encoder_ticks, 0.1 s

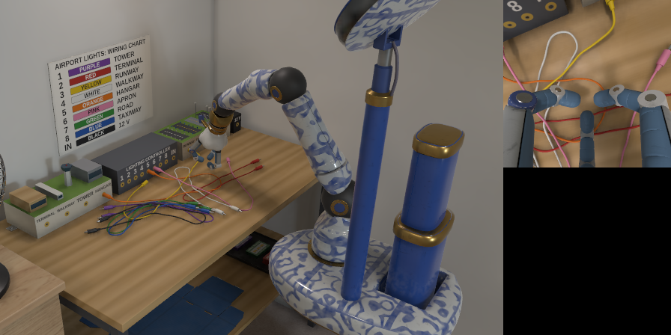R joints -19 26 -34 103 21 36 117, 590 -82 59, 35 -9 -93, -74 -64 -21, 20, tips 0 -18 133, 16 8 133, -16 9 133. Torso joints 393. Base. Camera -497 1293 960, 49 -74 -46, -82 -57 4
1832,2342,1663,3218,2288,2454,3375,20,0,-18,133,16,8,133,-16,9,133,393,0,0,2048

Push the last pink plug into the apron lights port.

1836,2343,1607,3223,2284,2487,3458,19,0,-18,132,16,8,133,-16,9,133,393,0,0,2048
